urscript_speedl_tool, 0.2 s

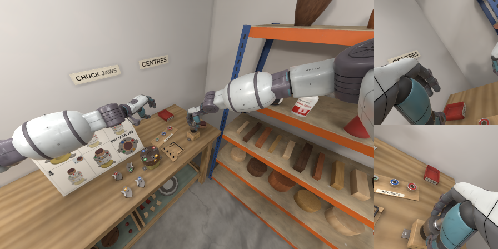R 47 535 622, 1 100 0, -50 1 86, 41, tips 22 27 153, 33 88 155, 8 88 154. L -218 417 616, 18 82 54, -26 57 -78, 46, tips 22 -24 153, 34 -91 154, 9 -91 154. Base. Head 2 40. Camera 643, 0 65 76, 100 0 0

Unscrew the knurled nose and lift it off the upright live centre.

speedl(in_tool([-0.001, -0.001, -0.001, -0.01, 0.01, -0.72]), a=5) # right
rq_move(199) # right
set_thumb([0.000, 0.000, 0.000]) # right
set_index([0.000, 0.000, 0.000]) # right
set_middle([0.000, 0.000, 0.000]) # right
speedl(in_tool([0.000, 0.000, 0.000, 0.00, 0.00, 0.00]), a=5) # left
rq_move(156) # left
set_thumb([0.000, 0.000, 0.000]) # left
set_index([0.000, 0.000, 0.000]) # left
set_middle([0.000, 0.000, 0.000]) # left
set_base([0.000, 0.000, 0.00])
set_head([0.00, 0.00])
